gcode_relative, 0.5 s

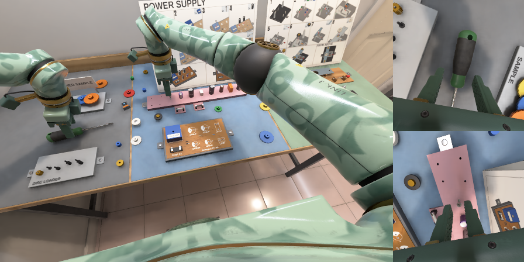R 613 -2 61, -1 0 -100, 100 -1 -1, 21. L 525 333 43, -4 33 -94, 99 13 0, 48. Base. Head -12 58. Camera 165 -14 462, 52 -11 -85, -21 -98 0

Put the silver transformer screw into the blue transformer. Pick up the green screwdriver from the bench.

T1 G91 G1 X-0.6 Y-5.2 Z-13.7 A0.4 B-0.6 C0.0 S17.8
T2 G91 G1 X2.0 Y0.0 Z-11.2
